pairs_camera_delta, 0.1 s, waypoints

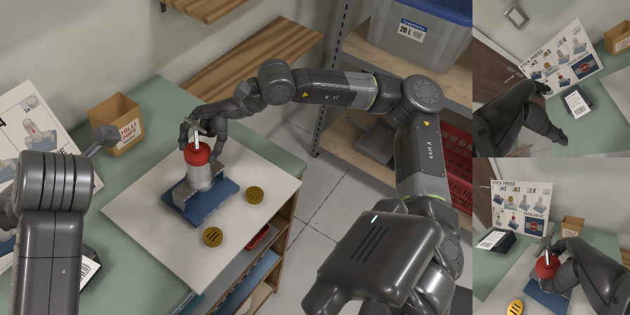R -81 -14 920, -33 90 27, -84 -41 35, 53, tips 14 13 124, 24 81 126, 6 81 125, -10 40 63, -21 39 57. L -280 107 641, -1 65 76, 87 38 -31, 96, tips 15 12 123, 21 -106 124, 4 -106 125, -13 -107 122, -28 -104 102. Base. Camera 858, 2 -65 -76

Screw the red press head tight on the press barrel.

R: position x=+0 y=+0 z=+0 rotation rx=-0.5 ry=+19.0 rz=+21.5 grip=-15 thumb thumb_x=+3 thumb_y=+25 thumb_z=-5 index index_x=-2 index_y=-13 index_z=-2 middle middle_x=+0 middle_y=-13 middle_z=-3 ring ring_x=+0 ring_y=+0 ring_z=-4 little little_x=+1 little_y=+1 little_z=-2 | L: position x=-1 y=+0 z=+1 rotation rx=+0.1 ry=+0.0 rz=+0.0 | base forward=+1 left=+1 turn_left=+0.0
